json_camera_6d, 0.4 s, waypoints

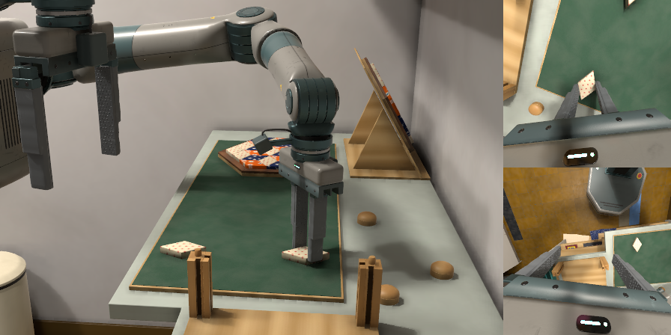R -216 -9 760, 0 95 33, 37 -30 88, 128. L 96 138 1047, 0 95 33, -45 -29 85, 40. Base. Camera 500, 0 -95 -32
{"right": {"position": [-0.216, -0.009, 0.760], "rotation": [-0.931, -0.120, 0.345, 0.365, -0.302, 0.880], "gripper": 0.128}, "left": {"position": [0.096, 0.138, 1.047], "rotation": [-0.894, 0.146, -0.423, -0.448, -0.292, 0.845], "gripper": 0.040}, "base": [0.000, 0.000, 0.000]}

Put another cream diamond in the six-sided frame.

{"right": {"position": [-0.216, -0.009, 0.760], "rotation": [-0.931, -0.120, 0.345, 0.365, -0.301, 0.881], "gripper": 0.128}, "left": {"position": [0.097, 0.105, 1.053], "rotation": [-0.860, 0.166, -0.483, -0.510, -0.281, 0.813], "gripper": 0.030}, "base": [0.000, 0.000, 0.000]}
